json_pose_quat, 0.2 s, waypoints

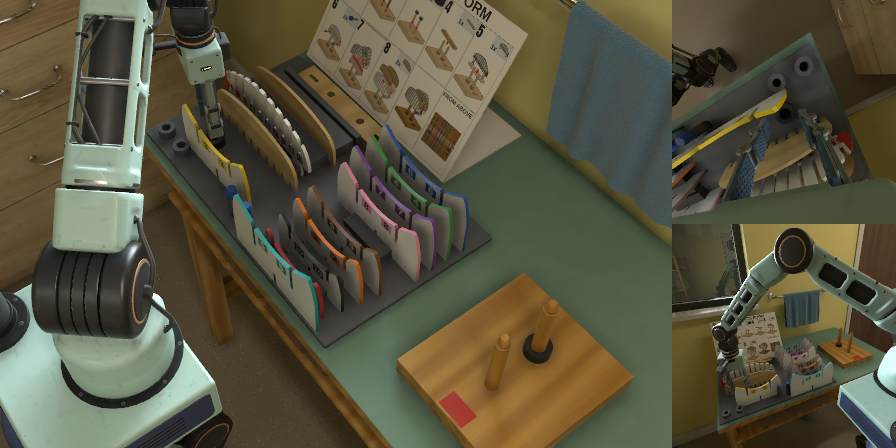R 401 433 79, -1 -1 -100, 27 96 -1, 50. Base. Camera -65 -584 1195, 36 49 -80, 80 -60 -1
{"arm": {"position": [0.401, 0.433, 0.079], "rotation": [0.002, -0.135, -0.991, 0.004], "gripper": 0.050}, "base": [0.000, 0.000, 0.000]}

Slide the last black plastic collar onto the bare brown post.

{"arm": {"position": [0.401, 0.434, 0.068], "rotation": [0.001, -0.138, -0.990, -0.001]}}
